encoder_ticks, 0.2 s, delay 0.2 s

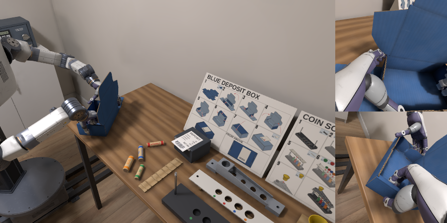R joints 54 33 -48 90 84 -80 -45, 554 -106 812, 2 0 -100, 6 100 0, 22, tips 15 28 124, 23 65 125, 6 66 124, -10 43 54, -23 41 51. L joints 43 47 -53 109 48 -43 84, 579 84 831, 7 -78 -62, -99 -15 8, 96, tips 22 31 112, 21 -123 112, 4 -125 113, -12 -121 113, -28 -116 93. Torso joints 582. Base. Camera 962 -979 1553, -3 81 -58, 100 4 0
2660,2427,1500,3068,3008,1141,1536,22,15,28,124,23,65,125,6,66,124,-10,43,54,-23,41,51,2534,2578,1444,3289,2594,1558,2999,96,22,31,112,21,-123,112,4,-125,113,-12,-121,113,-28,-116,93,582,0,0,2048

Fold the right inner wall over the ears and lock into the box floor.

2672,2425,1497,3060,3012,1120,1554,61,15,9,124,24,84,126,6,84,125,-11,44,72,-21,40,58,2559,2674,1452,3282,2730,1604,2907,96,15,31,112,21,-125,112,4,-124,112,-12,-125,109,-29,-120,89,583,0,0,2048
